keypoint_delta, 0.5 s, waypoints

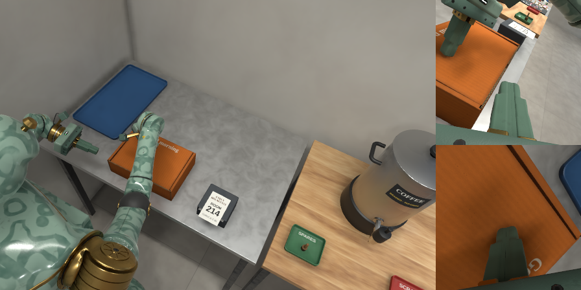R -190 1046 711, -27 94 21, -57 -34 75, 0. L -337 980 634, 93 29 -25, -20 -18 -96, 0. Base. Camera 1144, 9 81 57, 99 -11 0

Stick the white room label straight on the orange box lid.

R506471457562510484536514492 L571472516470574524466572534 B500500500
